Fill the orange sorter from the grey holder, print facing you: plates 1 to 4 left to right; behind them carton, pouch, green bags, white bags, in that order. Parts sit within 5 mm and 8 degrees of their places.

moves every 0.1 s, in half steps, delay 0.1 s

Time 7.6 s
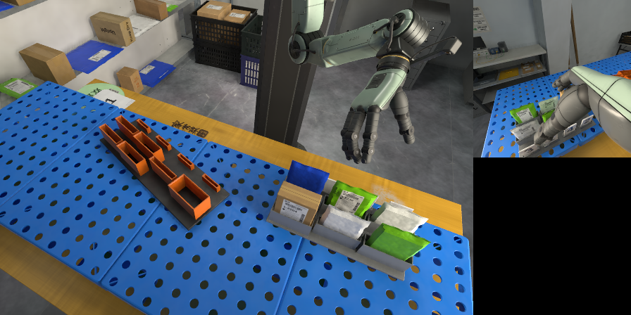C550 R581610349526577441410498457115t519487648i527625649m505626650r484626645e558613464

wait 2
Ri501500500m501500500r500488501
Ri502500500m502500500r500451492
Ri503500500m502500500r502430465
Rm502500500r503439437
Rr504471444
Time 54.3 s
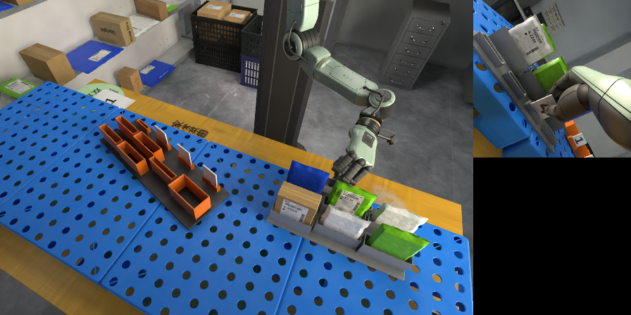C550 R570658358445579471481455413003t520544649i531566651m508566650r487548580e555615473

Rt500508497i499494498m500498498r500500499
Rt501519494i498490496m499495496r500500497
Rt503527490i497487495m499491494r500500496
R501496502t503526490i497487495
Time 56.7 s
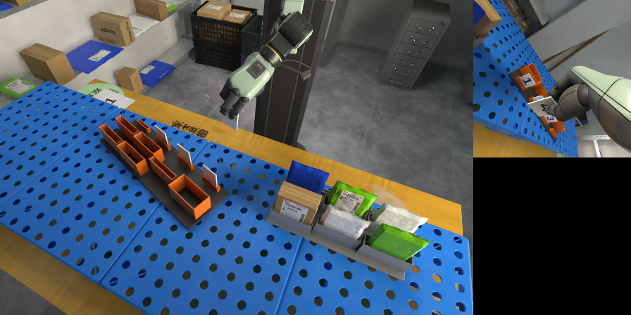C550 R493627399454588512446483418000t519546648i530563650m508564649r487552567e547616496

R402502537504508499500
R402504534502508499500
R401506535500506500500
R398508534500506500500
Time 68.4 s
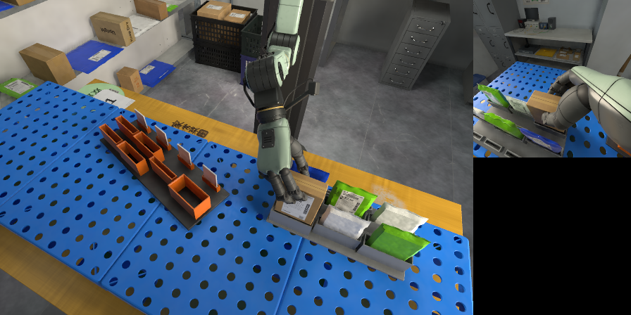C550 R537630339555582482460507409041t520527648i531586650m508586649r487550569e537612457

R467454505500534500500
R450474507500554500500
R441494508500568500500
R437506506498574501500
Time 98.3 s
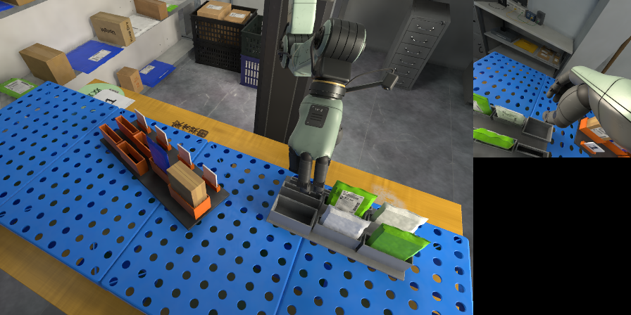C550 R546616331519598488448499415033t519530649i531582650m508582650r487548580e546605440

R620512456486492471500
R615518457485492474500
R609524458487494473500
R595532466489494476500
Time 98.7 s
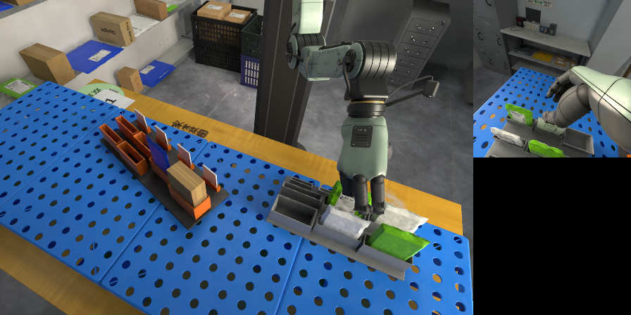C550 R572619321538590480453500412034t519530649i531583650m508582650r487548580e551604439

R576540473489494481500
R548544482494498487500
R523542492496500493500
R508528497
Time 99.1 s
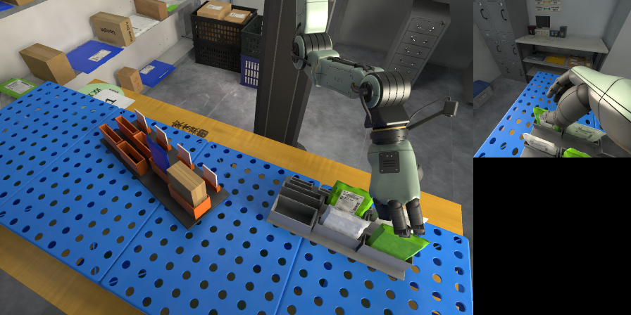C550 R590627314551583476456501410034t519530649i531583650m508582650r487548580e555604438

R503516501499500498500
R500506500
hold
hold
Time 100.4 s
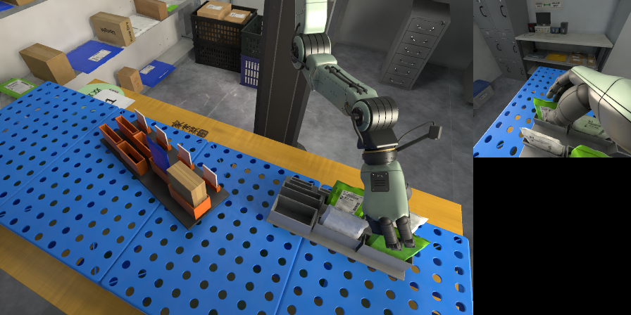C550 R590640313552582475456500410027t520534649i531580650m508581650r487548579e554605440

Rm500496501
Rt500503500i500495500m500496500
Rt500499500i500499500m500495500
Rt500506498i499497499m500497499r500500499
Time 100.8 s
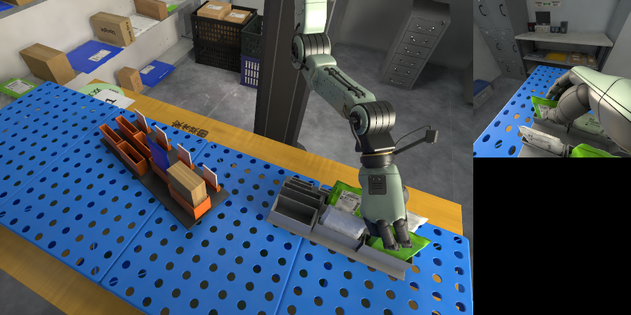C550 R590641313552582475456500410020t520537649i531576650m508577650r487548580e554605441

Rt501516495i499493498m500494497r500500497
Rt502526491i498489496m499491495r500500496
Rm499490495
Ri498488496m499489495r500500496
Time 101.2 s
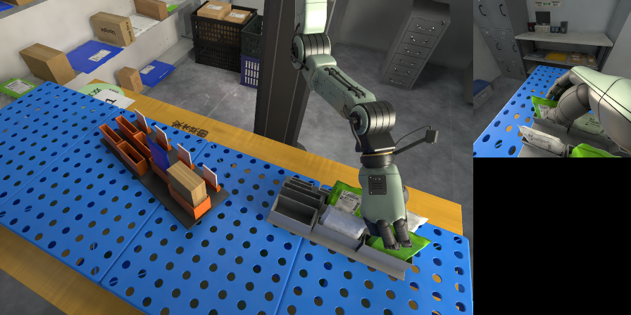C550 R590642313551582475456500410017t520539648i531575650m508575649r487548577e554605441

Rt502516495i499491497m500492497
R498494501i499492498r500500497
R500486500r500501497
R500470500m499493497r500501497
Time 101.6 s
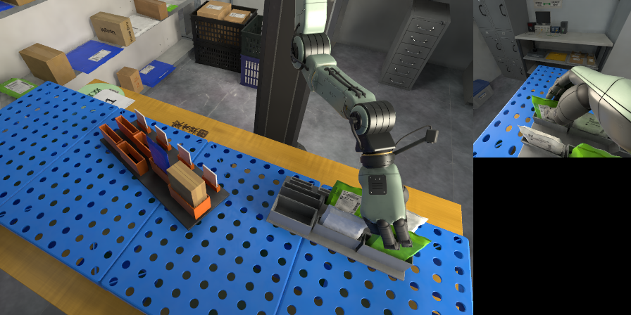C550 R590641313551582475456500410017t519539648i530575650m508575649r487548573e554605441

R500456500
R500444500t502517495i499491497m499492497r500501497
R500440500t502520494i499490497m500491497
R499434503498500497500t503522493i499488496m500490496
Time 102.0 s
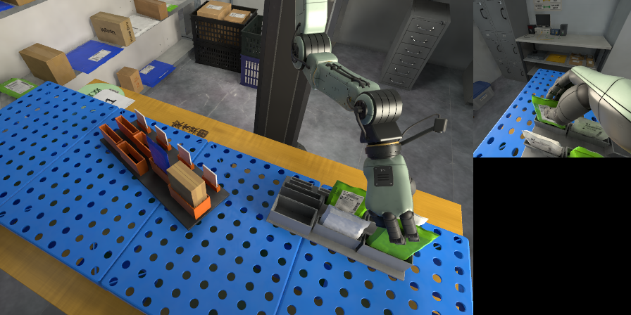C550 R590633313551582475456500410017t519539648i530575650m508575649r487550570e555604440

R498426504497500492500t503523492m500489495r500502499
R488414511494500484500i498488496
R472404519492500477500
R447414533492500477500
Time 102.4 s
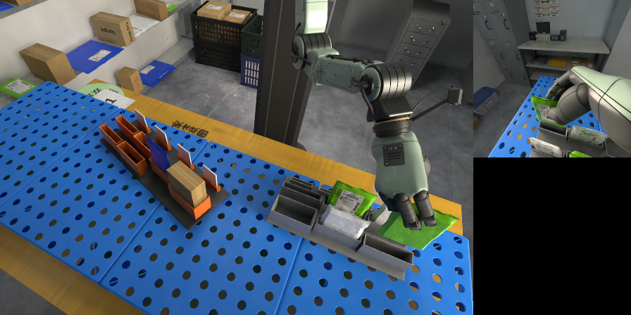C550 R590616314556578472456500410016t520540648i531575650m509575649r487552568e554604439

R423428544492502481500
R404452554496504491500
R393472559499504496500
R387486561502504499500
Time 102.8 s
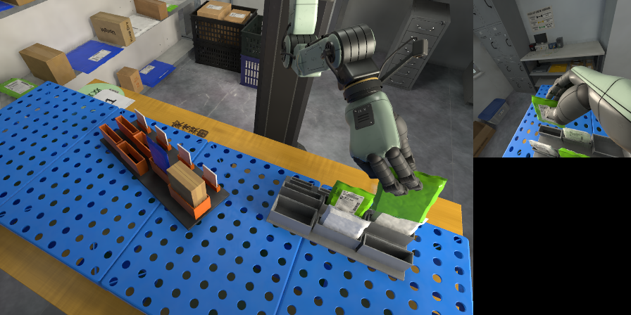C550 R575600323565569467454500411016t520540648i531575650m509575649r487552568e547607445

R384494560503504501500
R384500560504504502500
R384504560505504504500
R384506560506504506500
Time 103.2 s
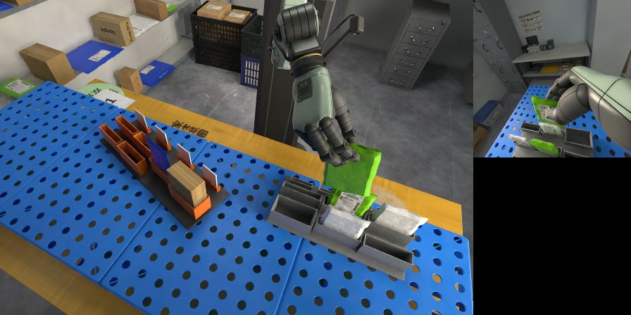C550 R550598337563569465450501413016t520540648i531575650m509575649r487552568e539611454

R383506559506504506500
R383508559503504505500
R383510559503504505500
R384510560506504506500
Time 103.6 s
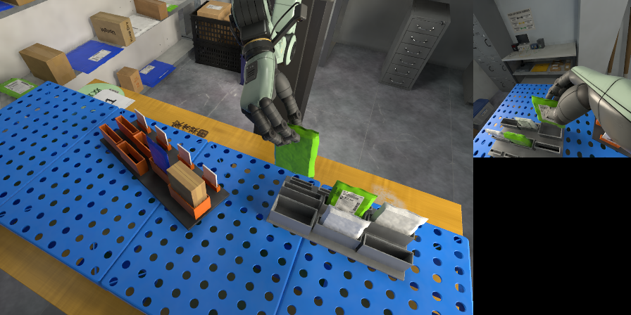C550 R525599351560572465447502415016t520540648i531575650m509575649r487552568e533612461

R384510560506504506500
R383512559506504506500
R383512559506506506500
R383512559506506506500
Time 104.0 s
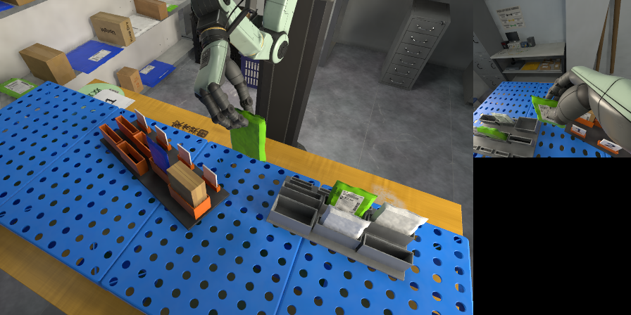C550 R500601364556575465445503417016t520540648i531575650m509575649r487552568e526612464

R383512559506504506500
R383514559506504506500
R383514559503506505500
R385516558503506505500
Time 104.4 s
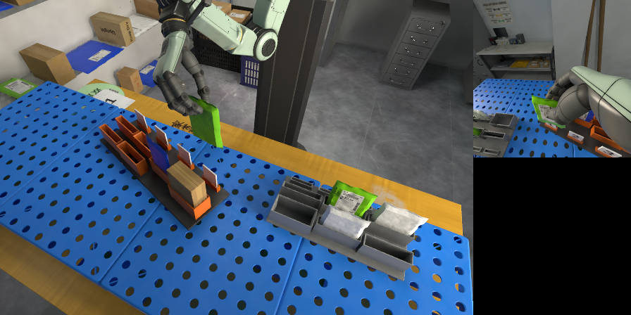C550 R474604378552578466442504419016t520540648i531575650m509575649r487552568e516610466

R385518558504506507500
R385522555504508507500
R389526550503510505500
R399534543501510504500
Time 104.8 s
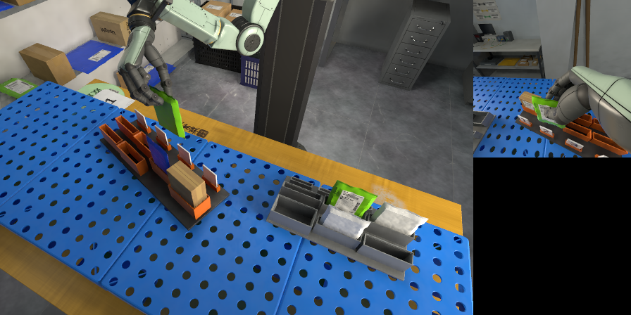C550 R449608391548581465438503422016t520540648i531575650m509575649r487552568e505606468

R414540533499510506500
R440546518499510506500
R467546505498508504500
R487540499
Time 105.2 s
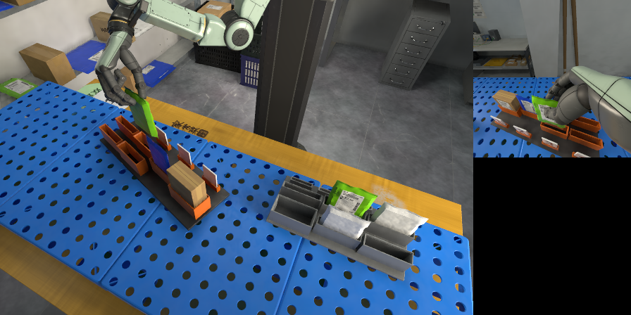C550 R430617398543582462432501426016t520540648i531575650m509575649r487552568e499604471

R498528497499502503500
R499516498
hold
R500502500
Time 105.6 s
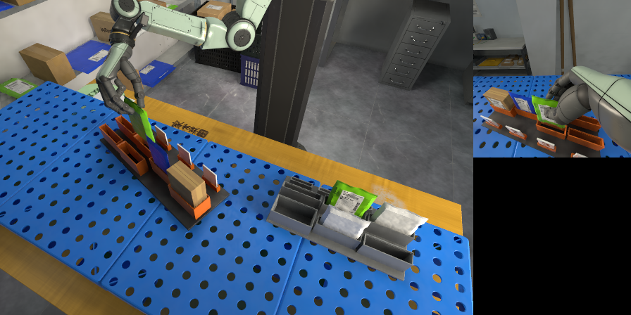C550 R428623398542582461431500427016t520540648i531575650m509575649r487552568e500604472

hold
hold
hold
R501500502500502500500
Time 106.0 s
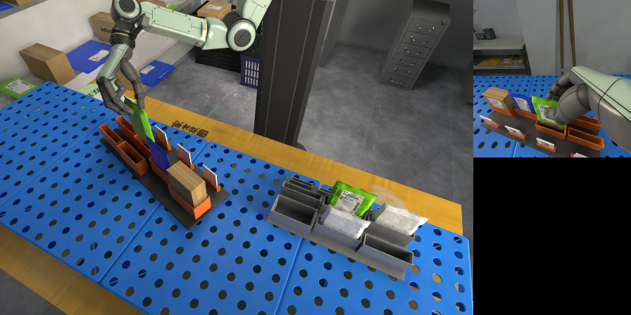C550 R428624398541582461431500428016t520540648i531575650m509575649r487552568e500605472

R501502502499504498500
R501504502499506498500
R501506502499506498500
R501506502
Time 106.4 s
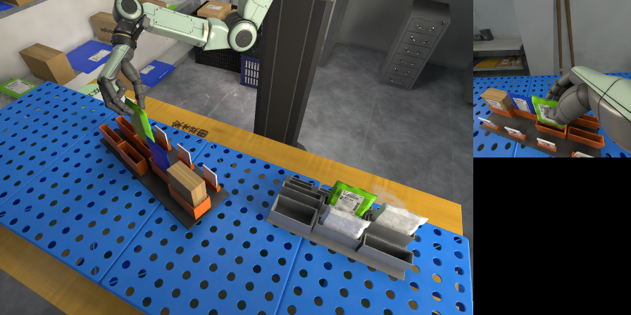C550 R428624398541581459429500430016t520540648i531575650m509575649r487552568e502605472

R498508501500502500500
R498508501
R500508500
R500508500
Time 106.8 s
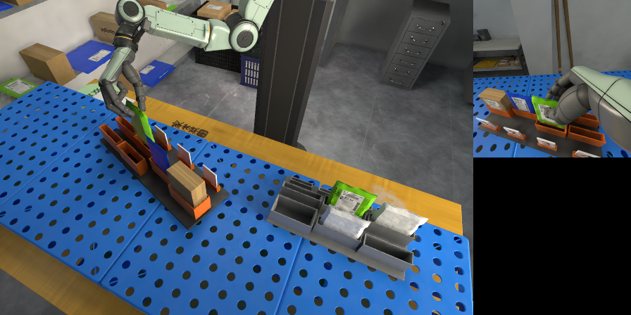C550 R428626398540581458428500431016t520540648i531575650m509575649r487552568e503606472

R503510501
R501510502
R500508500
R500506500
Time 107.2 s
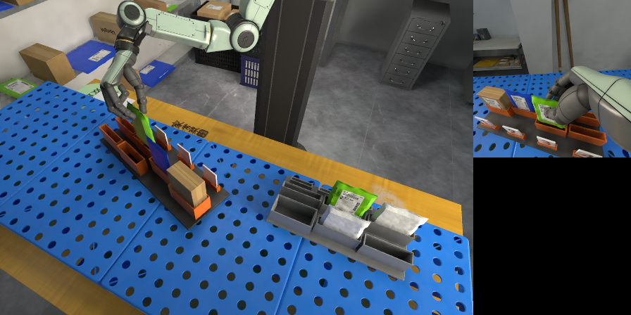C550 R428629398541581458428500431016t520540648i531575650m509575649r487552568e503606473

hold
hold
hold
R500504500
R500512500
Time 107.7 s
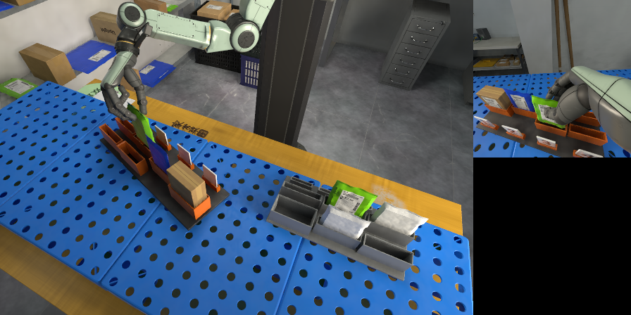C550 R428629398540581458428500431016t520540648i531575650m509575649r487552568e503606473

R500526500
R500538500
R500542500
R500536500501500502500
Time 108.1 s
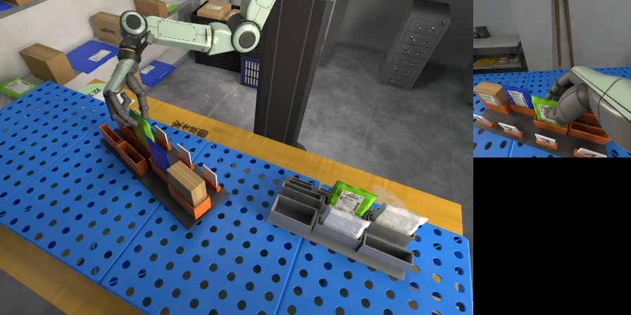C550 R428636398541581458428500431016t520540648i531575650m509575649r487552568e504607473

R500522500
R500512500t503517494i499491497m499492497
R500504500500500500500t501506498i500497499m500497499
Rt500499500i500501500m500501500
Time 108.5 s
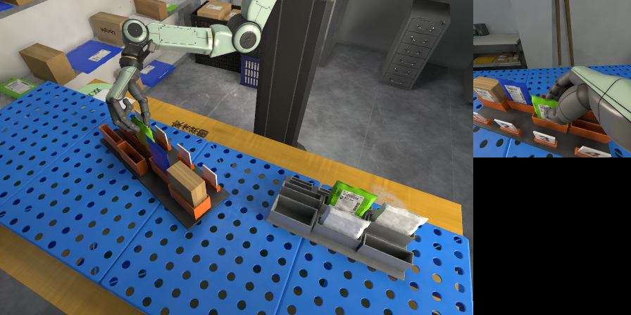C550 R428641398540582459428500431017t520539648i531575650m508575649r487552568e505607473

hold
Ri500501500m500501500
Rt500499500i500501500m500501500
Rt500497500i500503500m500503500
Rt500493500i500506500m500505500r500498503
Ri500504500r500499506
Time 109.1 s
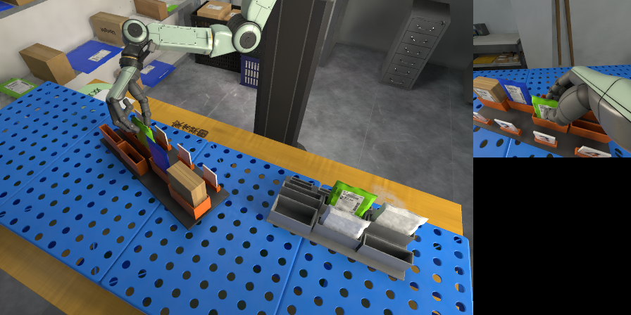C550 R428640398540582459428500431022t519536648i531577650m509578650r487552568e505607473

Rt500496500m500502500r500499506
Rr500499507
Rr500498505
Rr500498505
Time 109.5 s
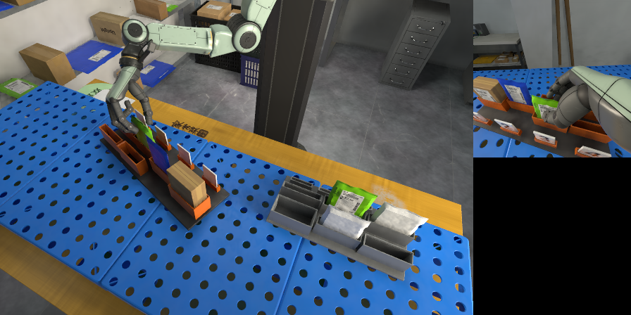C550 R428640398540582459428500431032t519531648i531582650m509582650r487550575e505607473

hold
hold
R500494500
R500486500
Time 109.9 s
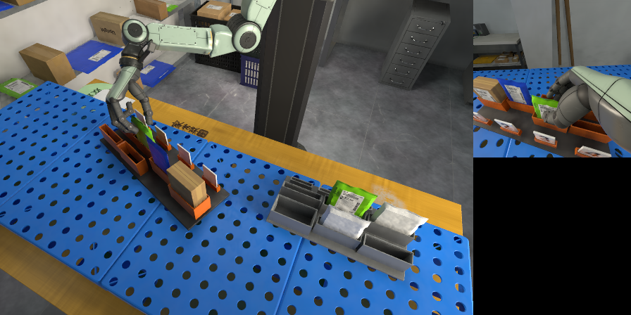C550 R428640398540582459428500431032t519531648i531582650m509582650r487548579e505607473

R500470500
R503452501
R509438496504494502500
R523434487506484506500
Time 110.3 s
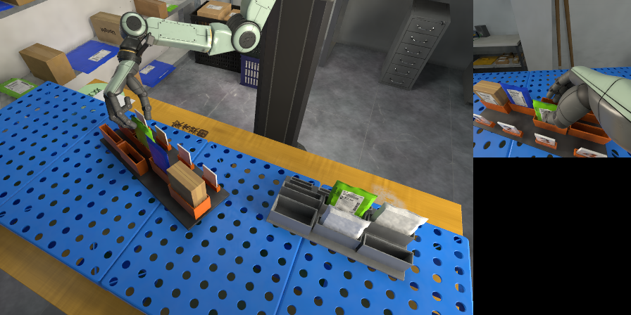C550 R429632398540582459428500430032t519531648i531582650m509582650r487548580e504606472

R545446474509468511500
R569462463516452516500
R591476456518440524500
R605486452517432529500t500499500i500501500m500501500
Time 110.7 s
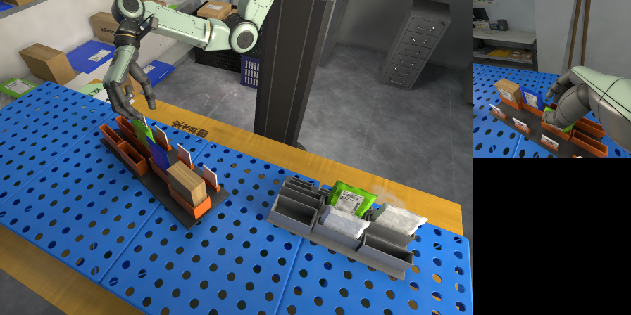C550 R438623394540588474445501417032t519530648i531582650m509582650r487548580e502605468

R613494449514430532500
R615500450509428532500
R618504453506428534500
R616506454500428536500i500501500
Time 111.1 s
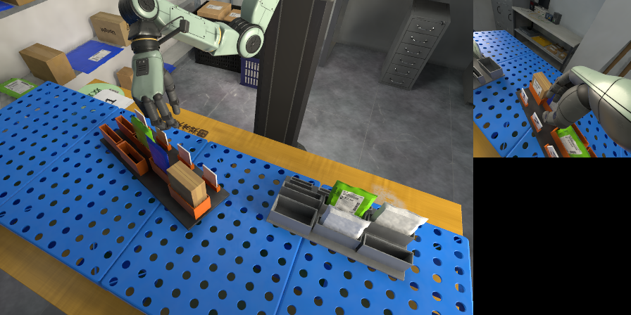C550 R460621384523597502493504400034t519530648i531582650m509583650r487548580e507604459

R617506456496428534500
R616506458492428532500t500499500m500501500
R614504462488430529500
R613502463486430529500
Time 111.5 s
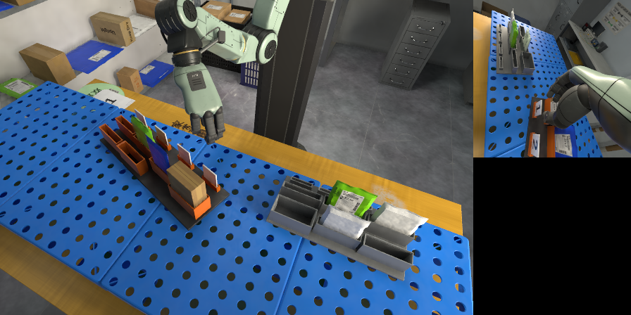C550 R484623374493600505544508411034t519530648i531583650m509583650r487548580e517606453

R611502464483430526500
R608502467483430521500t500499500i500501500
R606500468482428519500
R604498469481428518500
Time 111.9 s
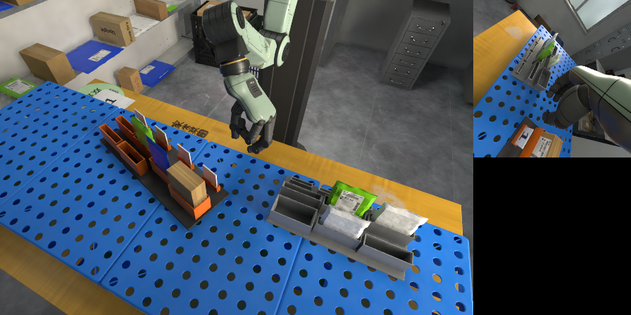C550 R508623365474595485582513444036t519529648i531583650m509584650r487548580e527608451

R603496470480430513500
R600496469479432512500
R598496471477432508500
R597498469476432504500
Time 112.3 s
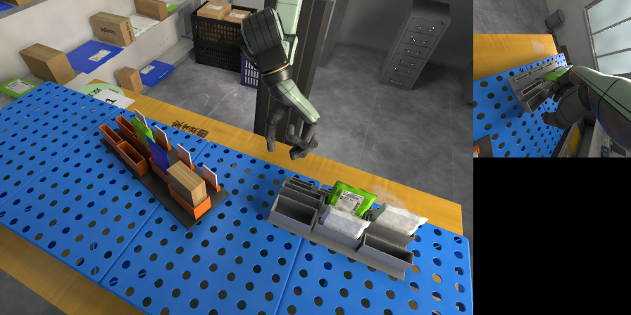C550 R530622357477588458597521491037t519528648i531584650m509584650r487548580e534608449

R597498469477432501500
R594500468477432498500
R590504469481434496500
R583510469484438494500
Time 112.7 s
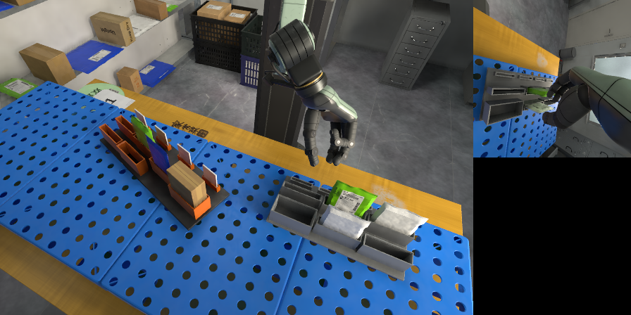C550 R553621349503578437589526536037t519528648i531584650m509584650r487548580e538607444

R567520474490444492500
R552528480496452493500
R530532487499466496500
R513534494502480499500
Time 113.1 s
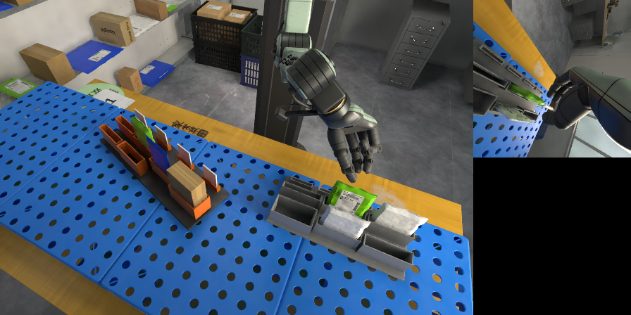C550 R569625343533572439568527568037t519528648i531584650m509584650r487548580e540602435

R504524499
R501512502500498500500
R498506501
hold
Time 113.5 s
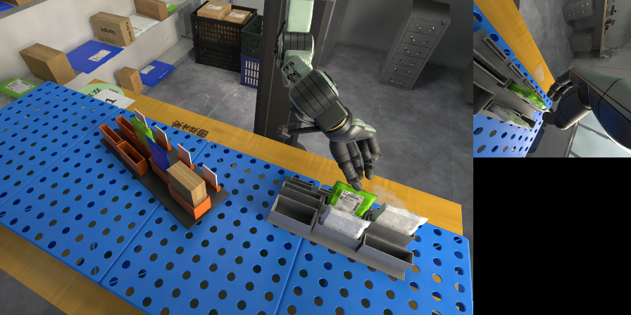C550 R572630342539572442561527575037t519528648i531584650m509584650r487548580e541601433

hold
hold
R500504500
R500512500
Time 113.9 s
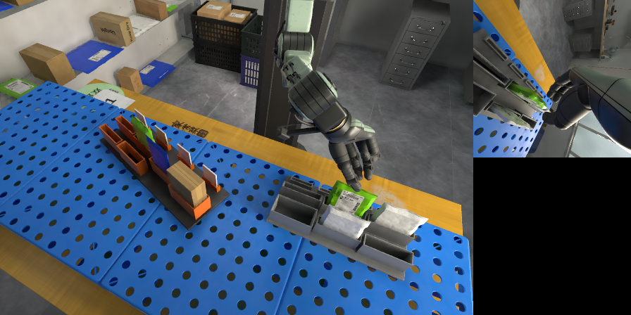C550 R571630342539572442561527575037t519528648i531584650m509584650r487548580e541601433

R498526501
R498536501t501501500i500498500m499498500
R498540501502500499500i500499500m499499500
R500536500t501508499i499496499m500496499r500500498
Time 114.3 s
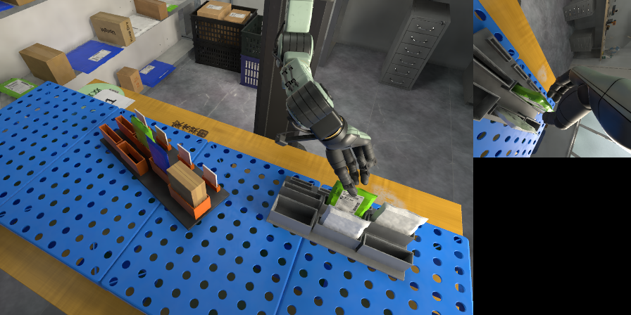C550 R571637342539572443561526575036t519529648i531583650m508583650r487548580e541601434

R500526500t500502500i500497500m500498500r500500501
R500512500t500503500i500495500m500496500r500500501
R500504500t499501501m500496501r500500501
Ri500495500m500496500
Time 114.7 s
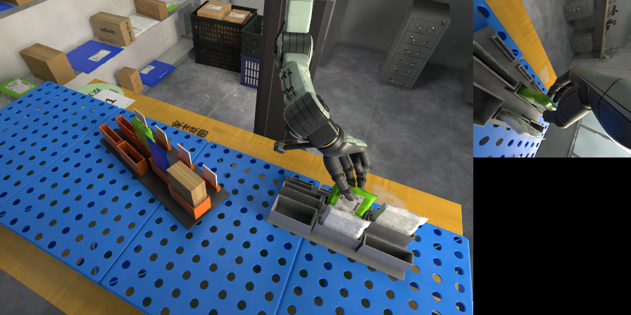C550 R571641342540572443561526575028t520532648i531579650m508579650r487548580e541602434

Rt500503500i500495500m500495500
Rt500505500i500495500m500495500
Rt500501500i500498500m500495500
Rt501506499i499497499m500498499
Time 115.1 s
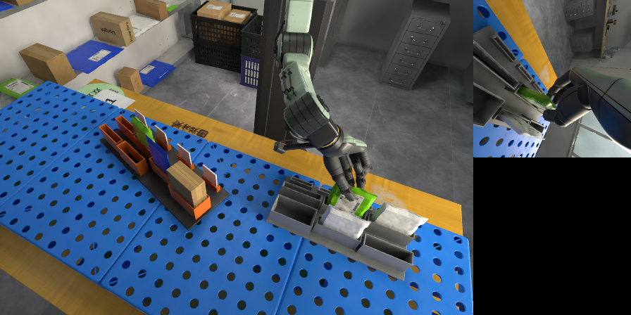C550 R571642342540572443561526575022t519534649i531575650m508575650r487548580e541602434

Rt502516495i499493497m500494496r500500497
Rt502526492i498489496m499490495r500500496
Rt502525492i498488496m499489495
R499494503i498487496m499488495r500500496
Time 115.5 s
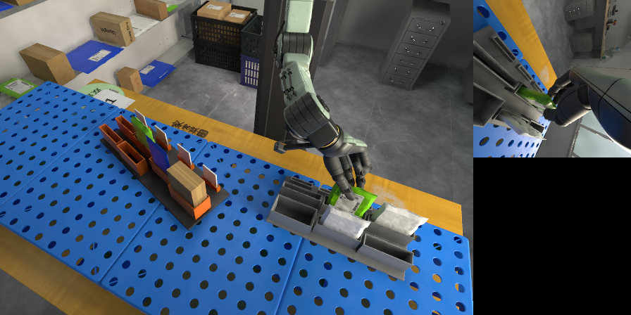C550 R571642342540572443561526575019t520536648i531574650m508574649r487548577e541602434

R501486504
R503472505r500500497
R504458507r500501497
R506446508
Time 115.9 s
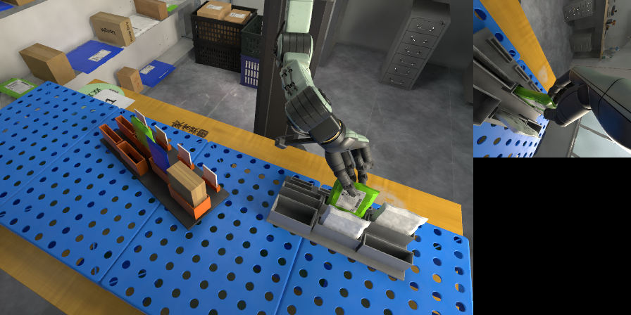C550 R572637343539572443561526575018t519537648i531574650m508574649r487548573e541602435

R507442510r500501497
R504440514497504499500
R499438520496514498500r500501497
R480442528497530495500
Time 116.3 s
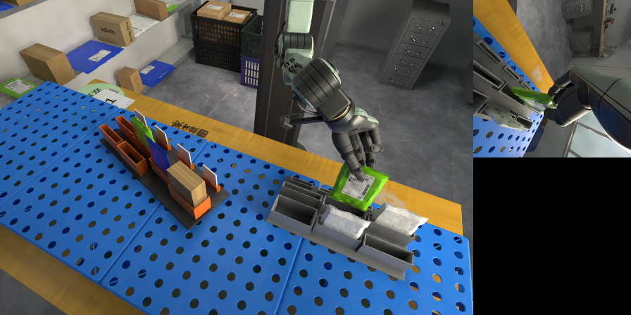C550 R572624345538571441563527573018t519537648i531574650m508574650r487550570e541602435

R456448534496544493500
R427452539500554493500r500502499
R406456539506558494500
R391462532507562493500
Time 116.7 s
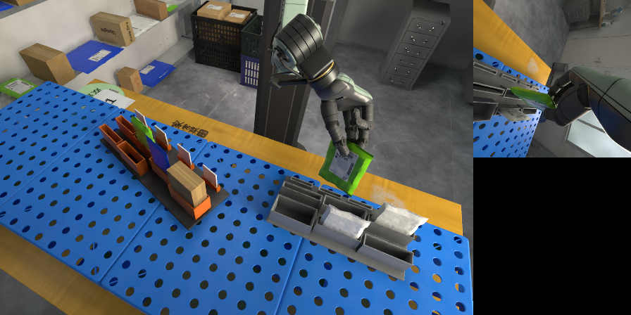C550 R560613353518570430586524546018t519537648i531574650m508574650r487551567e539607446

R386466523507564493500
R382470518506566494500
R379472513503568493500
R380474511503570493500
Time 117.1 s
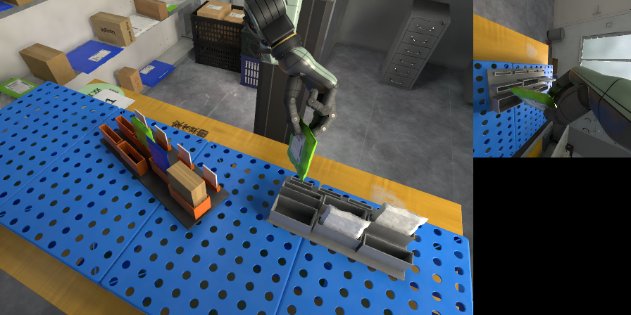C550 R530605359484573433598517495018t519537648i531574650m508574650r487552567e533611456

R379474509501570494500
R376476506498570494500
R375478504498570494500
R375478504497572495500
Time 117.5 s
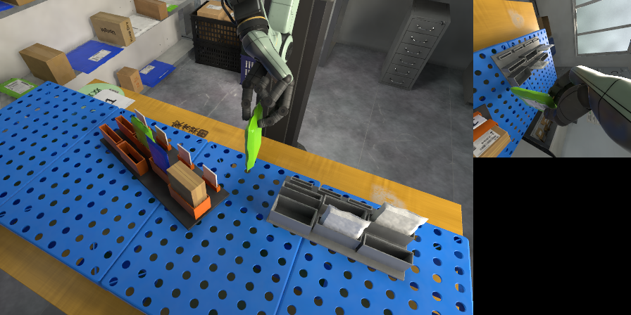C550 R506600362460575447587511451018t519537648i531574650m508574650r487552567e530611457

R375478504498572497500
R375478504496572498500
R372480503494572499500
R371484504494572499500
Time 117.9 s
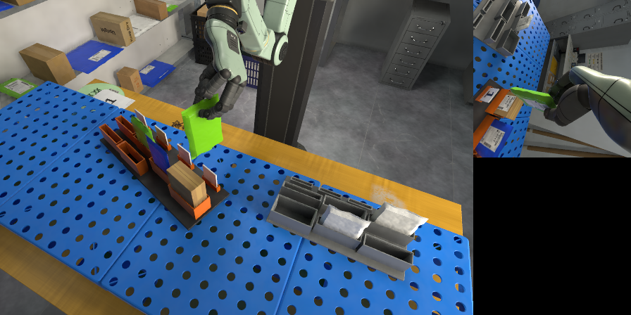C550 R478595365441576472550506414018t519537648i531574650m508574650r487552567e526609455

R371484504494572499500
R372490506496574501500
R370496510497576502500
R374510517498576504500
